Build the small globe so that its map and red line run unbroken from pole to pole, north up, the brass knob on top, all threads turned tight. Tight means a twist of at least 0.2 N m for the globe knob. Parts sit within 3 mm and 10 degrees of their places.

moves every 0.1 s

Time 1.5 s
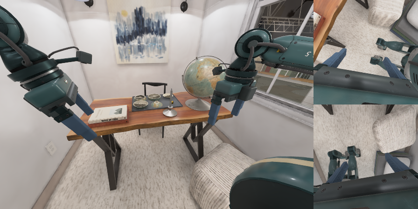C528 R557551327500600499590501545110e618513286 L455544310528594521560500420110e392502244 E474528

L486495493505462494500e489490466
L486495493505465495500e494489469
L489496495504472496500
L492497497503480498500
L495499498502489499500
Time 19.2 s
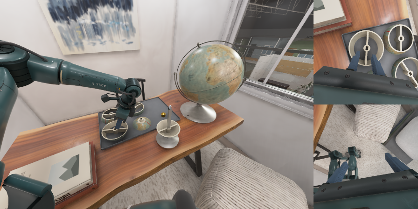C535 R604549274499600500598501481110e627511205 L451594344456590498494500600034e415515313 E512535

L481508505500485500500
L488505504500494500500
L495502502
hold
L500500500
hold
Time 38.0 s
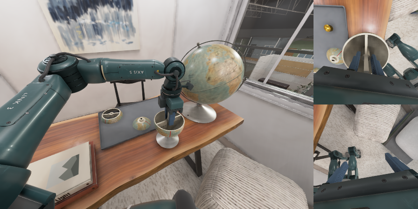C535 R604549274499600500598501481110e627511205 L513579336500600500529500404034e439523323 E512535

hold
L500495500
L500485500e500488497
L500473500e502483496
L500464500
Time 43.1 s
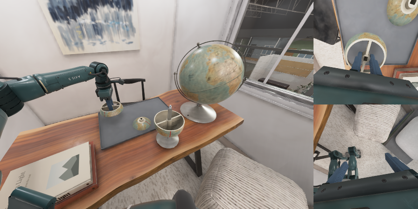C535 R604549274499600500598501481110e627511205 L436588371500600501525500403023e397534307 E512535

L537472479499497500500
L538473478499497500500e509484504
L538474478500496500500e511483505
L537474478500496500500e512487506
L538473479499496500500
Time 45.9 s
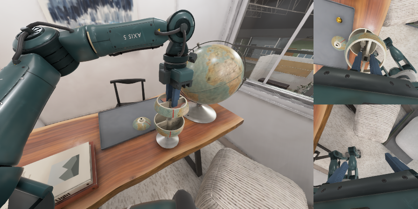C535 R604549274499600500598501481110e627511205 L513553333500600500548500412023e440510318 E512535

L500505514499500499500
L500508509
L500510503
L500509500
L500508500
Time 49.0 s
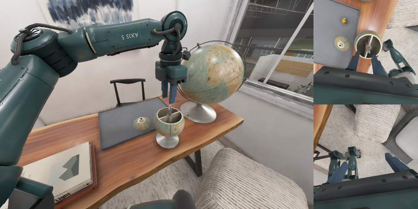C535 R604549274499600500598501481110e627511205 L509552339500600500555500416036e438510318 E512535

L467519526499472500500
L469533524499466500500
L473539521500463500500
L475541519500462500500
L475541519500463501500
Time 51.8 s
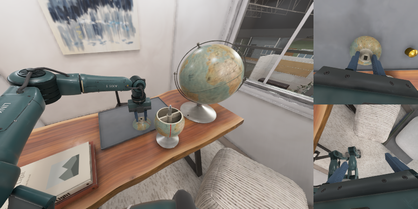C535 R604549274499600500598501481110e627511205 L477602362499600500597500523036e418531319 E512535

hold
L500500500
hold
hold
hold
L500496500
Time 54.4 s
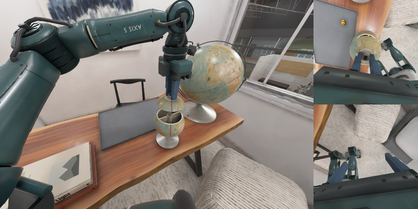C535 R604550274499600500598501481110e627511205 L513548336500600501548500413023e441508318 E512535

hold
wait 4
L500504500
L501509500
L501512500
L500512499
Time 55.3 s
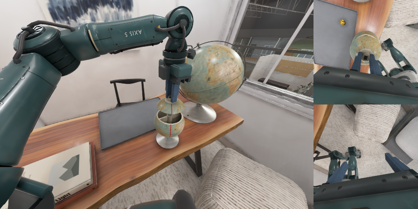C535 R604550274499600500598501481110e627511205 L513552336500600501549501413023e441510318 E512535

L500510499
L500507500
L500505500
L500504500
L500503500
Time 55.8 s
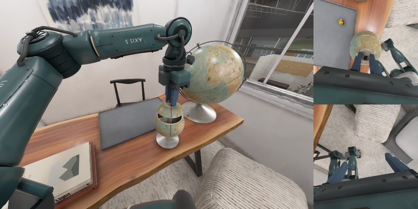C535 R604550274499600500598501481110e627511205 L513556336500600501549501413023e440511319 E512535

hold
hold
hold
L500506500
L500512500
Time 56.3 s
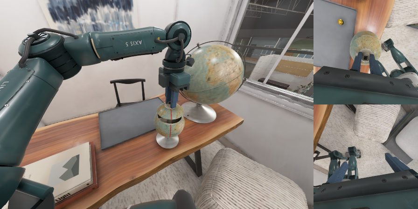C535 R604550274499600500598501481110e627511205 L513558336500600501549501413023e440512319 E512535

L500514500
L500513500
L500511500
L500508500
L500504500
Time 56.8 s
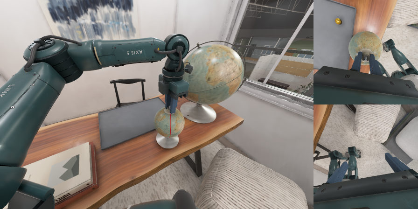C535 R604550274499600500598501481110e627511205 L513564336500600501549501413023e440515321 E512535

hold
hold
L500503500500501500519
hold
hold
hold
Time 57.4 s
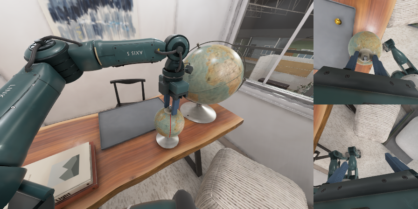C535 R604550274499600500598501481110e627511205 L513564336500600501548501412041e440515321 E512535

hold
hold
L500496501
L500487501e501491496
L500476505500496500500
L499468513500490500500
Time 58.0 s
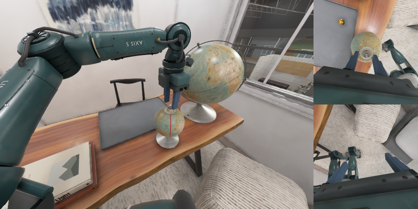C535 R604549274499600500598501481110e627511205 L513556338500600501552501415042e440512319 E512535

L497477523499480500500
L495498532499467500500
L492517533500458500500
L491526526500455500500
L491528520500455500500
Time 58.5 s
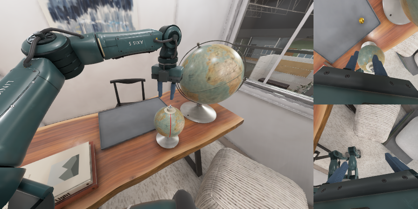C535 R604549274499600500598501481110e627511205 L509560353500600500595500468042e442512319 E512535

L492528517500456500500
L494527517500456500500
L496527517499455500500
L498527518499455500500e508508504
L500527519500455501500e511507503
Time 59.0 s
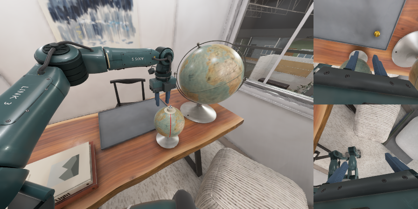C535 R604549274499600500598501481110e627511205 L506575363500600499586500551042e443517321 E512535

L502527520500455501500e514509503
L504528522500455500500
L505530525500457500500
L507531527500460500500
L507528524500470500500
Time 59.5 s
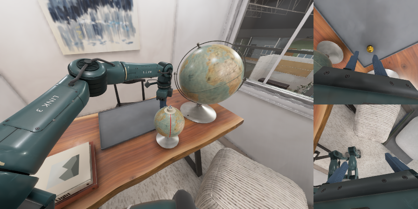C535 R604549274499600500598501481110e627511205 L508592376500600499523501597042e454526324 E512535

L506521517500484500500
L504512510500494500500
L502505505501498500500
L500501501
hold
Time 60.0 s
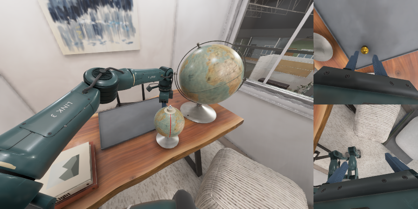C535 R604549274499600500598501481110e627511205 L509596380500600500513500599042e460532324 E512535

hold
hold
L499508499
L498515497
L498519497
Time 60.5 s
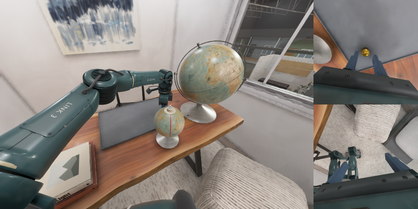C535 R604549274499600500598501481110e627511205 L509601379500600500513500599042e459533324 E512535

L499518499
L500517500
L501514500
L500508500
L500502500
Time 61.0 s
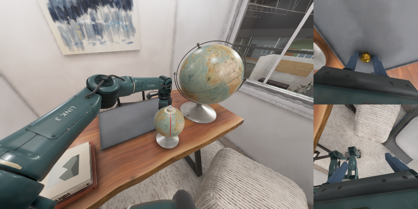C535 R604549274499600500598501481110e627511205 L509608379500600500513500599042e459537324 E512535

hold
hold
L500500500500500500460
L500500500500500500460
L500500500500500500463
hold
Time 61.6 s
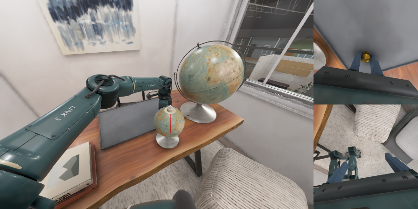C535 R604549274499600500598501481110e627511205 L509608379500600500513500599027e459537324 E512535

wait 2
L500498500
L500490500
L500480500
L500468497
L501459493
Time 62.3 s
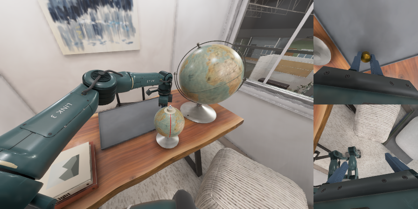C535 R604549274499600500598501481110e627511205 L509599378500600500513500599026e458532324 E512535

L503455485499501500500
L505456477499502500500
L506456473500502500500
L505456471500502500500
L506456470
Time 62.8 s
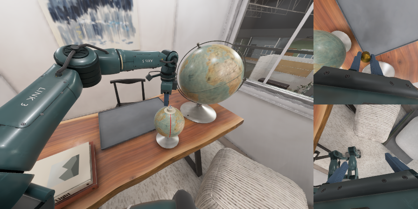C535 R604549274499600500598501481110e627511205 L512575366500600500516500599026e451516321 E512535

L507457470499501500500
L507460467499502500500
L507466463500502500500
L508475460
L509485460499501501500e498482490
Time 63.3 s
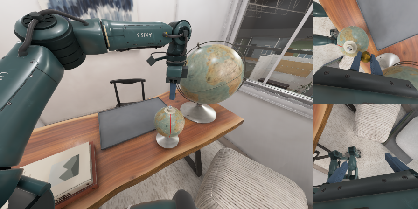C535 R604549274499600500598501481110e627511205 L516555347501600501518499598026e448504316 E512535

L508494468
L505499478500501500500
L502501489
hold
hold
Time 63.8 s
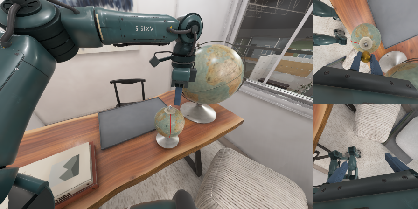C535 R604550274499600500598501481110e627511205 L519554336500600500520500598026e447500313 E512535

hold
hold
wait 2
L494501500
L489502500
L486503501
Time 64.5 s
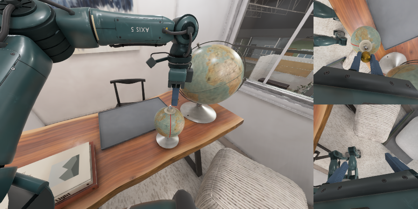C535 R604550274499600500598501481110e627511205 L516554336500600500520500598026e445500313 E512535

L486503500
L491504500
L497504500
L500505500
L500505500
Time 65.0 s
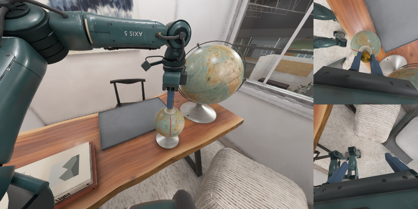C535 R604550274499600500598501481110e627511205 L512557336500600500520500598026e441501314 E512535

L500505500
L500506500
hold
hold
L500501500
L501495500
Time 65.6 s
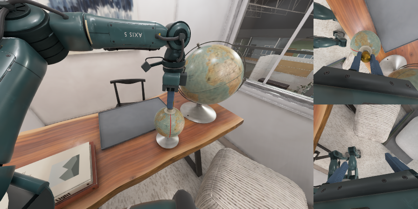C535 R604550274499600500598501481110e627511205 L512557336500600500520500598026e441501314 E512535

L506491500
L513491500
L515494500
L512497500
L506499500
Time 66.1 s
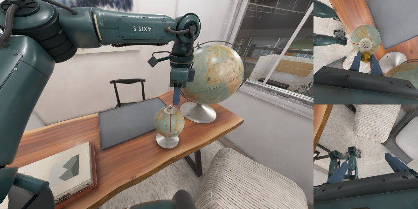C535 R604550274499600500598501481110e627511205 L518554336500600500520500598026e447500314 E512535

hold
hold
hold
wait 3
L495501500
L489502500
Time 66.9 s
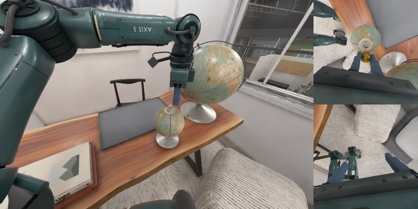C535 R604550274499600500598501481110e627511205 L517554337500600500520500598026e446500314 E512535

L486502500
L486503500500499501500
L491504500
L497504500
L500505500
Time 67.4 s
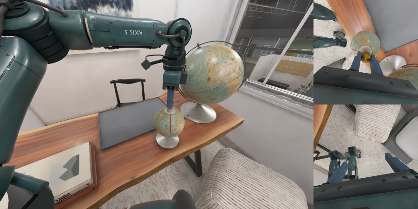C535 R604550274499600500598501481110e627511205 L512556337500600500519500598026e441501314 E512535

L500505500
L500505499
L500505500
L500506500
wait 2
L501504500
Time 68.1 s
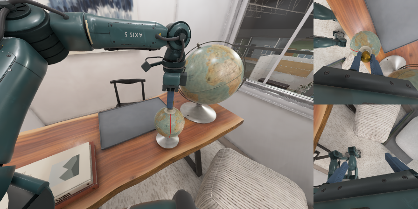C535 R604550274499600500598501481110e627511205 L512557337500600500519500598026e441501314 E512535

L502502501
hold
L500502501
L499501501
L498501501
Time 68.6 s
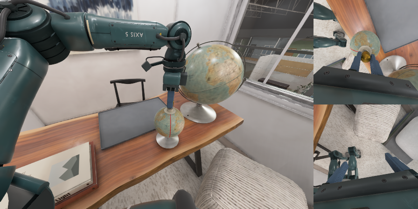C535 R604550274499600500598501481110e627511205 L512557337500600500519500598026e441501314 E512535

hold
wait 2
L499501499
hold
L499501499
L499501498
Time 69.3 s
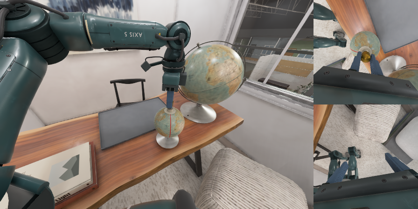C535 R604550274499600500598501481110e627511205 L512557337500600500519500598026e441501314 E512535

L500501498
L501501498
hold
hold
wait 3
L502502499
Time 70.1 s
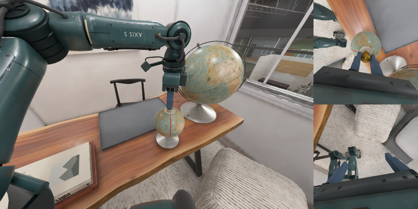C535 R604550274499600500598501481110e627511205 L512557336499600500519500598026e441501314 E512535

L503502500
hold
L502501501
L501499501
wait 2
L500501501
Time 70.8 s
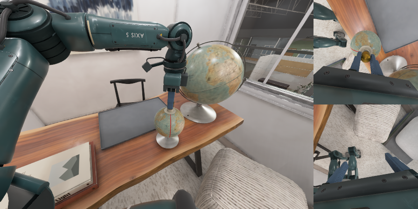C535 R604550274499600500598501481110e627511205 L513558336499600500519500598026e442501314 E512535

L500502500
L500503500
L500503500
hold
hold
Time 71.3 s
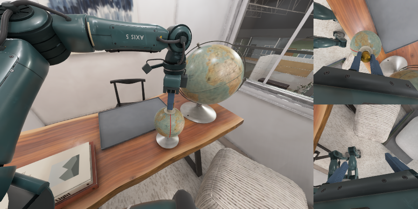C535 R604550274499600500598501481110e627511205 L513559336499600500519500598026e441502314 E512535

hold
hold
L501499501500518500500
L501499501500536500500
L501499501500548499500
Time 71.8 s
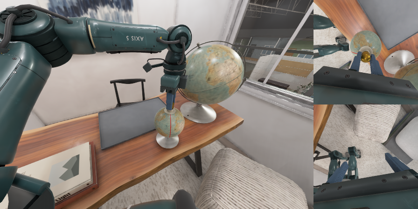C535 R604550274499600500598501481110e627511205 L513559336499600500544500590026e441504315 E512535

L501499501500555499500
L501499501500558499500
L501499501500558499500
L501499501500558499500e501509504
L501499501500559499500
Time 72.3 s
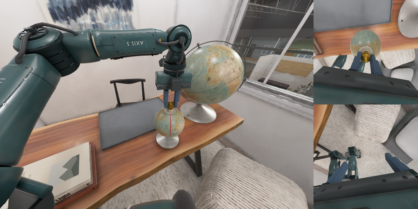C535 R604549274499600500598501481110e627511205 L513559336499600499600501504026e441510318 E512535

L502499501501559499500
L502499501500558499500
L501499501500559499500
L501499500500559499500
L501499500500559498500e500508503
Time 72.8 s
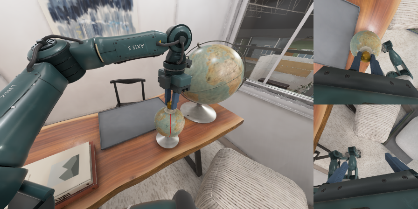C535 R604549274499600500598501481110e627511205 L513559336499600500548500412026e441516321 E512535

L502499500500559499500
L501499500500559499500
L501499500500559499500
L501499500500559499500
L501499500500559499500e501503501
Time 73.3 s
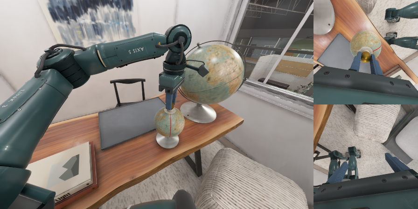C535 R604549274499600500598501481110e627511205 L513559336499600500443500418026e442520322 E512535

L501499500500559499500e500496499
L501499500500559499500e500496499
L501499500500559499500
L501499500500559499500e501503501
L501499500500559499500e500496499
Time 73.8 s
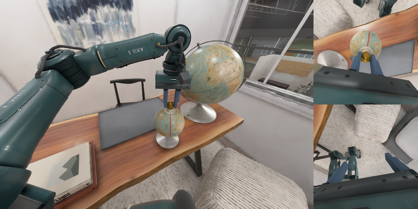C535 R604549274499600500598501481110e627511205 L513559336499600500401499515026e441520322 E512535

L501499500500557499500
L501499501500551499500
L500499501500541499500
L500499500500524499500
hold
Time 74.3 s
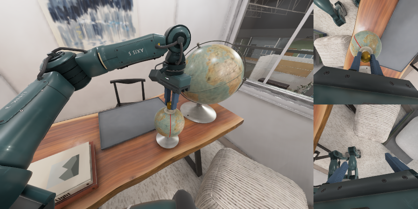C535 R604549274499600500598501481110e627511205 L513559336499600500444500583026e441522323 E512535

hold
L500498501500500500500
hold
L500499500500500500510
L500499500500500500509
hold
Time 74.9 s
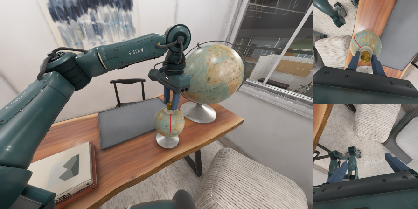C535 R604549274499600500598501481110e627511205 L513559336499600500445500583035e441522323 E512535

hold
L500500500500497500500
L500500500500482500500
L500500500500466500500e499493498
L500500500500454500500
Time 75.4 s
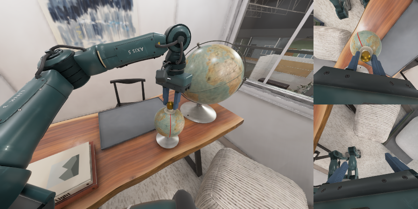C535 R604549274499600500598501481110e627511205 L513559336499600500419500558035e441520322 E512535

L500500500500446500500
L500500500500443500500
L500500500499442500500e499490497
L501500500499441500500
L500500500500442501500
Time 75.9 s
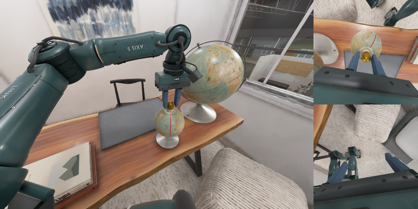C535 R604549274499600500598501481110e627511205 L513559336500600500411499455035e441516321 E512535

L500500500500442501500
L500500500500442500500
L500500500500442500500e499488495
L500500500500442500500
L500500500500442500500
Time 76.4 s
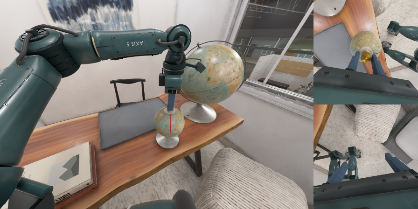C535 R604549274499600500598501481110e627511205 L513559336500600500501500400035e441510319 E512535

L500500500500442500500
L500500500500442501500
L500500499500442501500e502486493
L501500500500442500500
L500500500500442500500
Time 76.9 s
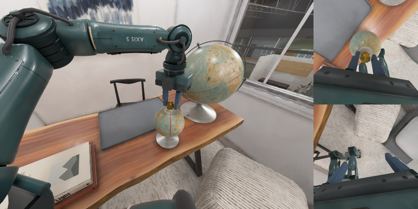C535 R604549274499600500598501481110e627511205 L513559336500600500590500456035e441504316 E512535

L500500500500442500500
L500500500500442500500e504485491
L500500500500442501500
L500500500500442501500
L500500500500442500500
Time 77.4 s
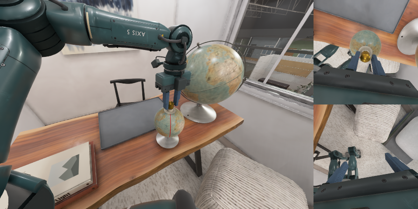C535 R604549274499600500598501481110e627511205 L513559336499600500579500561035e443497311 E512535

L500500500500443500500
L500500500500449500500
L501500500500459500500
L500500500500477500500
L500500500500492500500
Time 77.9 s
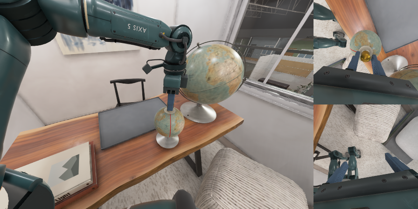C535 R604549274499600500598501481110e627511205 L513559336500600500519500598035e445491307 E512535

L500500500
hold
L500500500500501500465
hold
hold
hold
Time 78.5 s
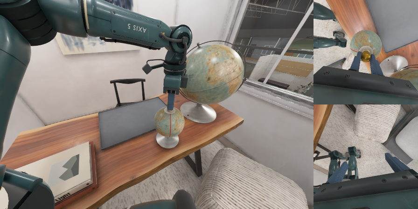C535 R604549274499600500598501481110e627511205 L513559336500600500520500598026e445491307 E512535

L500500501500502500500
L500500501500517500500
L500500501500534500500
L500500501500547500500e496509508
L500500501500555499500
